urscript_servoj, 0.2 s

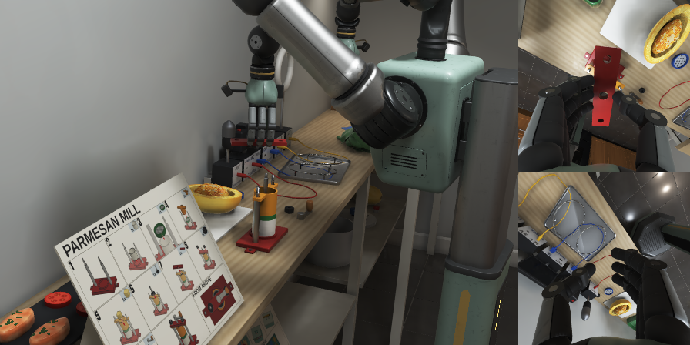R joints -11 137 5 97 -71 44 -42, 456 -500 321, 0 1 -100, -90 44 0, 24, tips 0 -22 144, 23 20 146, 0 20 146, -23 19 146. L joints 137 26 -113 120 -68 36 -52, 424 95 273, 0 0 -100, 58 -81 0, 27, tips 0 22 144, 23 -22 146, 0 -22 146, -23 -22 146. Torso joints 753. Base. Camera -340 1520 697, 45 -84 -30, -87 -48 5
servoj([-0.2003, 2.3938, 0.0893, 1.6951, -1.2379, 0.7704, -0.7260]) # right
rq_move(207) # right
set_thumb([0.000, -0.022, 0.144]) # right
set_index([0.023, 0.020, 0.146]) # right
set_middle([0.000, 0.020, 0.146]) # right
set_ring([-0.023, 0.019, 0.146]) # right
servoj([2.3904, 0.4532, -1.9664, 2.0981, -1.1925, 0.6204, -0.9051]) # left
rq_move(200) # left
set_thumb([0.000, 0.022, 0.144]) # left
set_index([0.023, -0.022, 0.146]) # left
set_middle([0.000, -0.022, 0.146]) # left
set_ring([-0.023, -0.022, 0.146]) # left
set_torso([0.753])
set_base([0.000, 0.000, 0.0000])

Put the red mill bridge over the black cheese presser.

servoj([-0.2002, 2.3933, 0.0897, 1.6961, -1.2376, 0.7695, -0.7248]) # right
set_thumb([0.000, -0.021, 0.144]) # right
set_index([0.023, 0.019, 0.146]) # right
set_middle([0.000, 0.020, 0.147]) # right
servoj([2.3381, 0.4597, -1.9140, 2.1571, -1.2000, 0.5741, -0.5376]) # left
rq_move(231) # left
set_thumb([0.000, 0.010, 0.139]) # left
set_index([0.023, -0.014, 0.144]) # left
set_middle([0.000, -0.015, 0.144]) # left
set_ring([-0.023, -0.015, 0.144]) # left
set_base([0.000, 0.000, -0.0003])
